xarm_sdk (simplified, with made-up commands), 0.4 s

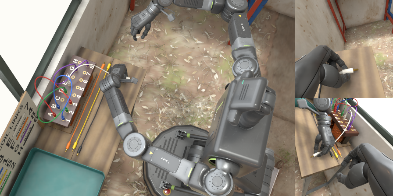R 491 -341 157, -4 25 -97, 71 68 14, 9, tips 15 30 124, 16 65 125, 6 44 74, -10 41 66, -21 39 59. L 496 -188 17, -28 -13 -95, -33 94 -3, 1, tips 15 -35 124, 16 -58 125, 6 -44 69, -10 -40 61, -21 -39 55. Base. Camera 341 439 1509, 1 -35 -94, -94 -32 10
right.set_servo_cartesian([491.0, -340.8, 157.2, 171.6, -12.0, 135.5])
right.set_gripper_position(82)
right.move_thumb(15.3, 30.2, 123.8)
right.move_index(15.6, 65.0, 125.5)
right.move_middle(6.5, 43.9, 74.3)
right.move_ring(-9.7, 40.7, 66.2)
right.move_little(-21.2, 39.2, 59.3)
left.set_servo_cartesian([495.5, -188.3, 16.8, -178.1, -17.8, -161.4])
left.set_gripper_position(6)
left.move_thumb(15.0, -35.4, 124.2)
left.move_index(16.2, -58.2, 125.3)
left.move_middle(6.4, -43.9, 69.3)
left.move_ring(-9.6, -39.8, 60.9)
left.move_little(-20.9, -39.4, 54.8)
base.move(0.0, 0.0, 0.0)

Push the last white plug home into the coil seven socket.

right.set_servo_cartesian([490.9, -340.9, 157.2, 171.6, -12.0, 135.5])
right.move_thumb(14.9, 29.8, 123.8)
right.move_index(16.0, 65.5, 125.9)
right.move_middle(6.6, 43.8, 73.9)
right.move_ring(-9.7, 40.7, 65.8)
right.move_little(-21.3, 39.3, 58.8)
left.set_servo_cartesian([495.1, -188.3, 22.3, -177.8, -16.8, -161.7])
left.set_gripper_position(3)
left.move_thumb(16.0, -46.5, 121.1)
left.move_index(17.7, -47.1, 121.3)
left.move_middle(6.4, -43.9, 65.8)
left.move_ring(-9.6, -40.8, 57.5)
left.move_little(-21.1, -40.5, 52.6)
base.move(0.1, 0.0, 0.0)
